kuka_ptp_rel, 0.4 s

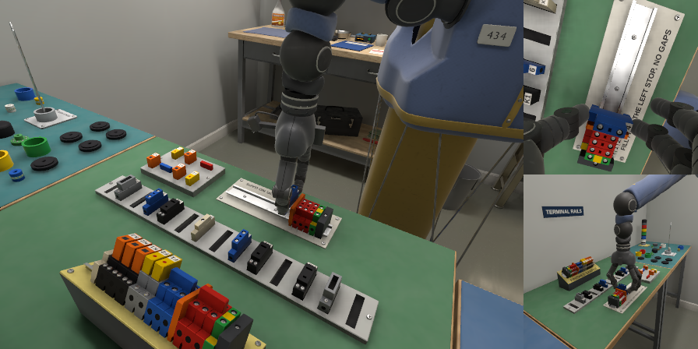R joints -34 117 19 132 -62 5 -29, 517 -459 61, 1 0 -100, -100 8 -1, 61, tips 0 -37 177, 15 58 178, -15 35 178. Torso joints 629. Camera 983 -429 418, -81 -15 -56, -21 98 5

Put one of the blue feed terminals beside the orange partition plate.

PTP_REL {A1 -1.51, A2 -0.09, A3 0.03, A4 -0.11, A5 0.64, A6 -1.26, A7 -0.17}
GRIP(46.0)
